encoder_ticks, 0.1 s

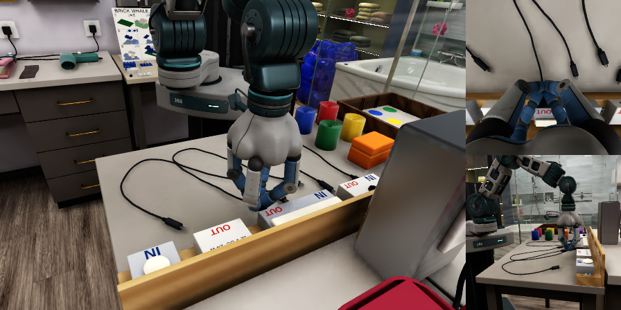R joints -6 -36 31 96 0 53 -46, 536 291 50, 0 0 -100, 5 100 0, 1, tips 0 -7 159, 10 0 160, 0 13 156, -14 0 156. Torso joints 576. Base. Camera 908 333 360, -83 -20 -53, -26 96 5
1985,1639,2400,3140,2048,2655,1526,1,0,-7,159,10,0,160,0,13,156,-14,0,156,576,0,0,2048

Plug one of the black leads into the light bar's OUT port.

1987,1636,2397,3145,2047,2649,1526,0,0,18,142,-29,0,130,0,-16,135,15,0,135,576,0,0,2048
